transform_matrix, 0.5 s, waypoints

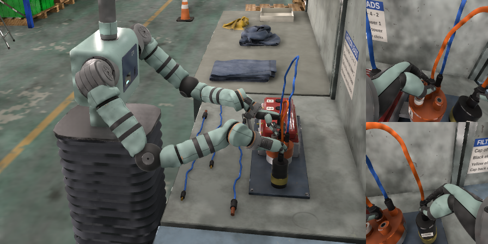R 638 -141 961, 33 69 -64, 91 -42 1, 0, tips 15 34 103, 14 55 105, 5 37 53. L 639 -20 960, 38 -72 -58, -90 -43 -4, 1, tips 15 -31 104, 13 -52 105, 6 -38 53. Base. Camera 576 -1479 1729, -18 88 -45, 98 18 -4
right matrix: 0.259 0.908 0.330 0.638 0.585 -0.419 0.694 -0.141 0.769 0.013 -0.640 0.961; gripper: 0.000; thumb: 0.015 0.034 0.103; index: 0.014 0.055 0.105; middle: 0.005 0.037 0.053
left matrix: 0.219 -0.900 0.376 0.639 -0.536 -0.433 -0.725 -0.020 0.815 -0.043 -0.577 0.960; gripper: 0.001; thumb: 0.015 -0.031 0.104; index: 0.013 -0.052 0.105; middle: 0.006 -0.038 0.053
base: 0.000 0.000 0.000

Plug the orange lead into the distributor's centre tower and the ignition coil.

right matrix: 0.260 0.908 0.328 0.639 0.588 -0.419 0.693 -0.140 0.766 0.012 -0.643 0.963; thumb: 0.018 0.068 0.081; index: 0.022 0.015 0.080
left matrix: 0.221 -0.901 0.375 0.640 -0.537 -0.433 -0.724 -0.020 0.815 -0.041 -0.579 0.961; gripper: 0.000; thumb: 0.019 -0.062 0.087; index: 0.019 -0.022 0.089; middle: 0.005 -0.037 0.054
